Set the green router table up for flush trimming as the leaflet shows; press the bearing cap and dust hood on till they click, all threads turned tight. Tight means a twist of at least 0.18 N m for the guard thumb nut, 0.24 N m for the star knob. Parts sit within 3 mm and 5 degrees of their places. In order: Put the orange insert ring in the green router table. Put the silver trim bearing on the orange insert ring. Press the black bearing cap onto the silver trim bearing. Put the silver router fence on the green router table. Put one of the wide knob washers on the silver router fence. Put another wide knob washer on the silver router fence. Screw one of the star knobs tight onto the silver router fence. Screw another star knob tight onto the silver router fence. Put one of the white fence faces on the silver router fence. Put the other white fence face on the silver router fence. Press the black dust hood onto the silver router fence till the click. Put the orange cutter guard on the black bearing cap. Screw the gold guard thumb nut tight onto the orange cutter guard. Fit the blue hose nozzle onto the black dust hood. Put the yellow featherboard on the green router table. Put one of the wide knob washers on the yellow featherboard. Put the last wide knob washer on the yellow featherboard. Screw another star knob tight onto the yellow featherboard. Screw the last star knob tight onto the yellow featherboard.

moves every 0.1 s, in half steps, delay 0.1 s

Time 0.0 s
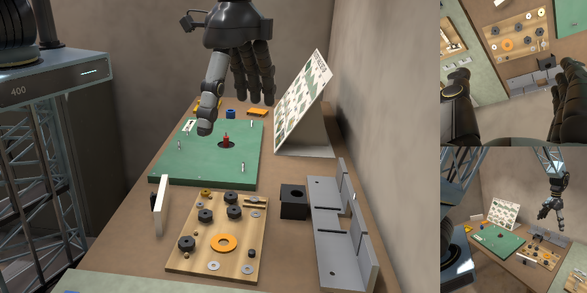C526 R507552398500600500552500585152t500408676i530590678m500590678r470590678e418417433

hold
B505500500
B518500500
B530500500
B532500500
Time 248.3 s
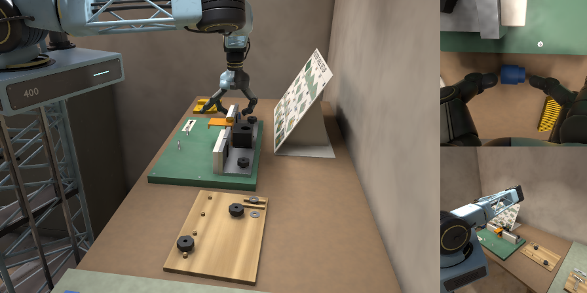C526 R515623575500600500402500519052t500461661i530625656m500537663r470619662e501514467

R500522500e500520503
hold
hold
R498500499
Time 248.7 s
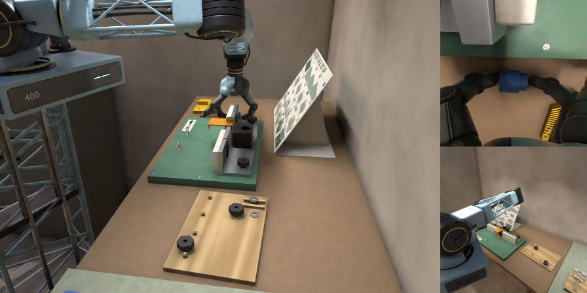C526 R515627576500600500402500519052t500461661i530625656m500537663r470619662e501518468

hold
hold
hold
Rt500504497m500496497
Rt500505497m500495497
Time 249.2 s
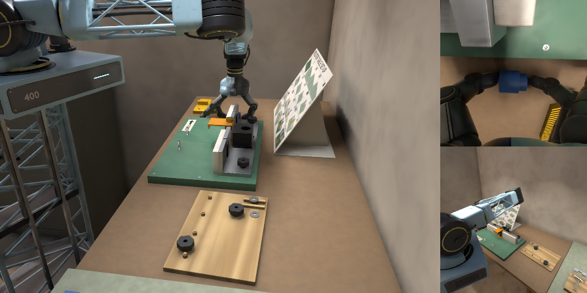C526 R515628575501600500402501519052t500461661i530625656m500537663r470619662e501518468

Rm500495498
Rm500496499
Rm500495500
Rt500501500m500495500
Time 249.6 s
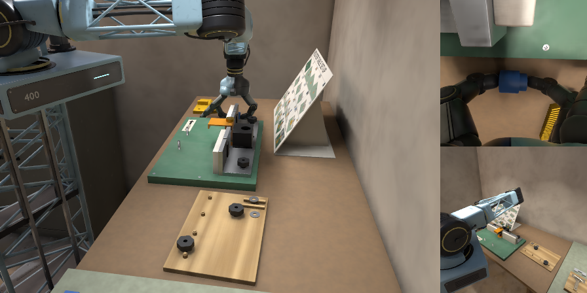C526 R515628575501600500402501519043t500466658i530625656m500531660r470619662e501518468

Rt500502500m500495500
Rt500505500m500495500
Rt500506500m500495500
Rm500495500
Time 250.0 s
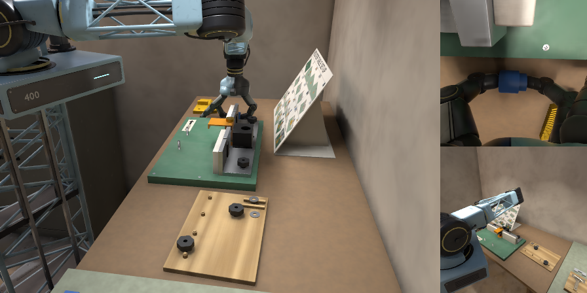C526 R515628575501600500402501519035t500467658i530625656m500526660r470619662e501518468

Rt500501499i500499501m500497498
Rt500502498i500494505m500494496r500503497
Ri500493506m500492496r500498502
Rt500504498i500493506r500495504
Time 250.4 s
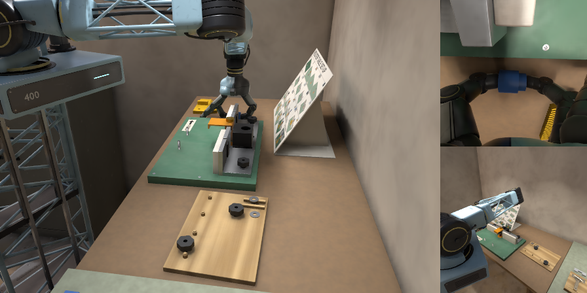C526 R515627575501600500402501519034t500469658i530624658m500525660r470619662e501518468

Ri500492506r500494505
Ri500492506r500494504
Ri500492506r500494504
Ri500492505
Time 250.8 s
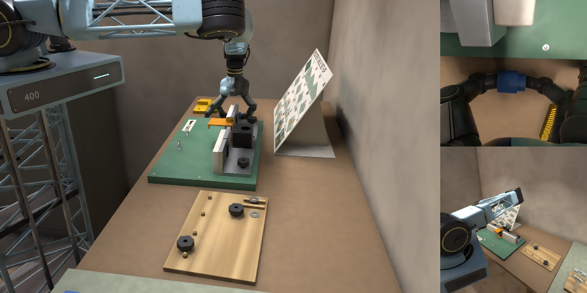C526 R515627575500600500402500519034t500468658i530614665m500525660r470613667e501518468

Ri500492505
Ri500492505r500499501
R501500498i500492505
R501496498
